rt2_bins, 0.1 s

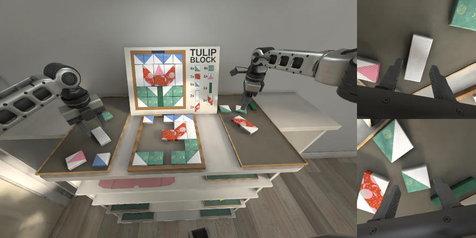R 560 -413 53, 0 0 -100, 87 -50 0, 60. L 508 231 54, 0 0 -100, 58 -81 0, 49. Base. Head -11 42. Camera 122 -15 410, 73 -14 -67, -18 -98 0

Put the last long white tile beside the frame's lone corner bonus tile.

0 128 128 128 128 128 128 115 128 128 124 128 128 128 141 128 128 128 128 128
